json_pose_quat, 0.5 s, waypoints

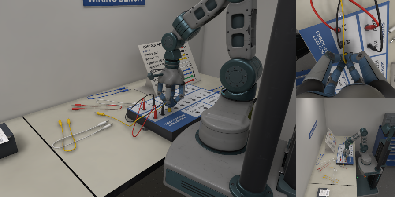R 338 -170 906, 1 0 -100, 31 -95 0, 2, tips 0 -11 157, 12 0 158, 0 10 157, -9 0 156. Base. Camera -93 601 1317, 53 -75 -41, -82 -58 0
{"arm": {"position": [0.338, -0.170, 0.906], "rotation": [0.000, -0.988, -0.157, -0.003], "gripper": 0.002, "thumb": [0.000, -0.011, 0.157], "index": [0.012, 0.000, 0.158], "middle": [0.000, 0.010, 0.157], "ring": [-0.009, 0.000, 0.156]}, "base": [0.000, 0.000, 0.000]}

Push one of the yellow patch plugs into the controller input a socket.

{"arm": {"position": [0.337, -0.169, 0.906], "rotation": [0.001, -0.987, -0.158, 0.000], "gripper": 0.026, "thumb": [0.000, -0.022, 0.158], "index": [0.023, 0.000, 0.157], "middle": [0.000, 0.023, 0.158], "ring": [-0.023, 0.000, 0.157]}}
